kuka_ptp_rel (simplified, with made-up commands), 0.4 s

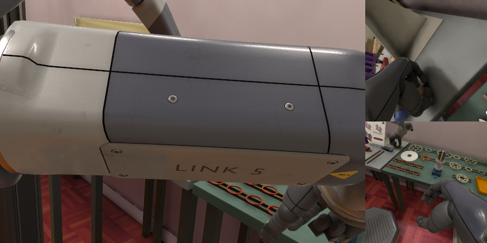R joints 95 54 -92 94 98 -79 -36, 355 -279 178, -31 36 -88, 76 65 0, 34, tips 15 22 124, 24 71 125, 6 72 126, -10 41 66, -21 40 59. L joints 21 47 -42 26 4 -95 118, 480 385 -4, -17 -9 -98, 49 -87 0, 3, tips 18 -34 106, 19 -59 107, 6 -44 72, -10 -40 64, -21 -39 58. Torso joints 694. Base. Camera 202 -576 390, 8 95 -30, 99 -5 9

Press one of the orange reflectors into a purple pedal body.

R: PTP_REL {A1 0.28, A2 -0.03, A3 -0.09, A4 0.20, A5 -0.01, A6 -0.04, A7 -0.06}
R: GRIP(34.6)
L: PTP_REL {A1 7.52, A2 -5.15, A3 -2.33, A4 17.71, A5 -3.36, A6 -8.16, A7 -3.83}
L: GRIP(0.0)
L: SET_thumb({thumb_x -0.6, thumb_y -2.4, thumb_z -0.2})
L: SET_index({index_x -0.5, index_y 1.2, index_z 0.6})
L: SET_middle({middle_x 0.0, middle_y -0.1, middle_z -2.7})
L: SET_ring({ring_x 0.1, ring_y -0.3, ring_z -3.7})
L: SET_little({little_x 0.2, little_y -0.6, little_z -2.5})
